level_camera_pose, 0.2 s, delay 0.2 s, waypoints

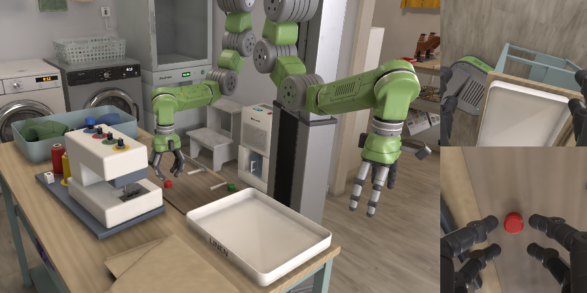R -171 590 1149, 0 100 0, 86 0 50, 32, tips 18 -24 146, 18 24 146, -18 23 146, -18 -23 147. L 350 424 737, 0 100 0, -61 0 -79, 126, tips 18 74 147, 18 -74 147, -18 -74 147, -18 74 147. Base. Camera 1422, 1 39 92, 100 -1 0
R457648537500600500586500550032t500500500i500500500m500500500r500500500 L588606434500600500439500421126t500500500i500500500m500500500r500500500 B500500500

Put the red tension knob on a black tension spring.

R457655537500600500586500550019t500507500i500493500m500494500r500505499 L587606434500600500438500421126 B500501500
